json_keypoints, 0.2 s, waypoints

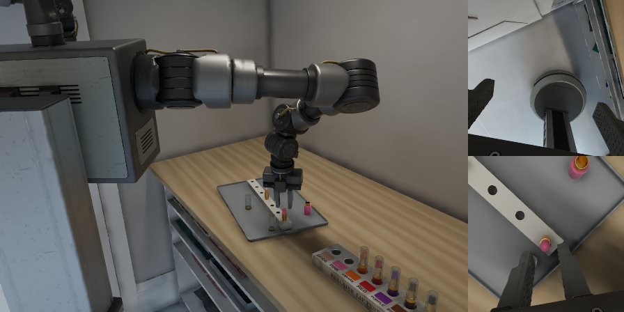R 334 -474 87, 17 -3 -98, -19 -98 0, 27. L 578 257 435, 0 0 -100, 0 -100 0, 110. Camera -712 -467 675, 92 12 -38, 11 -99 -5
{"right": {"points": [313.7, -470.3, 205.6, 338.6, -451.4, 87.5, 329.9, -497.2, 87.5]}, "left": {"points": [577.8, 257.1, 555.0, 577.8, 192.1, 435.0, 577.8, 322.1, 435.0]}}

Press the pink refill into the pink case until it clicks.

{"right": {"points": [313.5, -470.4, 205.7, 338.3, -451.4, 87.6, 329.6, -497.2, 87.6]}, "left": {"points": [578.2, 257.5, 554.8, 578.2, 192.4, 434.8, 578.1, 322.4, 434.7]}}
